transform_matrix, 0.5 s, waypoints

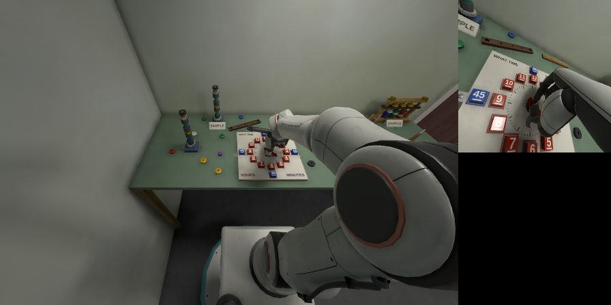R 528 -48 811, -7 2 -100, 93 -35 -7, 4, tips 25 50 153, 25 88 156, 9 63 91, -14 60 81, -31 59 73. Base. Head 0 50. Camera 18 156 1410, 64 0 -77, 0 -100 0
matrix: 0.348 0.935 -0.073 0.528 0.937 -0.348 0.016 -0.048 -0.010 -0.074 -0.997 0.811; gripper: 0.004; thumb: 0.025 0.050 0.153; index: 0.025 0.088 0.156; middle: 0.009 0.063 0.091; ring: -0.014 0.060 0.081; little: -0.031 0.059 0.073
base: 0.000 0.000 0.000
head: -0.001 0.873

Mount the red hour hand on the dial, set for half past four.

matrix: 0.349 0.935 -0.071 0.527 0.937 -0.348 0.016 -0.048 -0.010 -0.072 -0.997 0.803; gripper: 0.000; thumb: 0.025 0.053 0.152; index: 0.026 0.080 0.153; middle: 0.009 0.064 0.089; ring: -0.014 0.061 0.079
head: 0.002 0.874
